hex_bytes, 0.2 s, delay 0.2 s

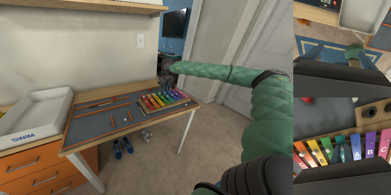R 144 400 672, 0 100 0, 91 0 41, 13. L -657 154 204, 0 100 0, 92 0 40, 110. Base. Head -24 34. Camera 1225, 0 56 83, 100 0 0

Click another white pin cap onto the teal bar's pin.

800800800800800800BF4800800800800800800000800800800800800
